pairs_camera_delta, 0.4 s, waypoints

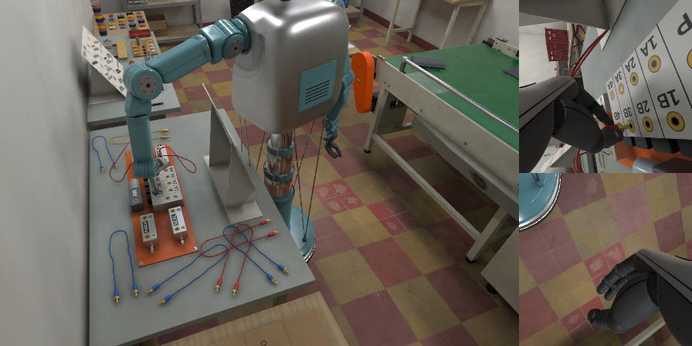R 428 -96 1904, 59 79 18, -38 7 92, 25, tips 15 27 124, 21 67 125, 4 67 126. L -419 2 1353, -57 32 75, -55 52 -65, 2, tips 19 -35 124, 16 -58 125, 6 -45 64. Base. Camera 1795, 2 -75 -67

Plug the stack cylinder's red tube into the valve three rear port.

R: rotation rx=-0.1 ry=-0.3 rz=-0.4 grip=+1 thumb thumb_x=+0 thumb_y=+0 thumb_z=+0 index index_x=+0 index_y=+0 index_z=+0 middle middle_x=+0 middle_y=+0 middle_z=-1 | L: position x=-1 y=+6 z=+5 rotation rx=-0.1 ry=+0.0 rz=-0.1 grip=-2 thumb thumb_x=-1 thumb_y=-6 thumb_z=-1 index index_x=+1 index_y=+8 index_z=-2 middle middle_x=+1 middle_y=+0 middle_z=+0 | base forward=+1 left=+0 turn_left=+0.0
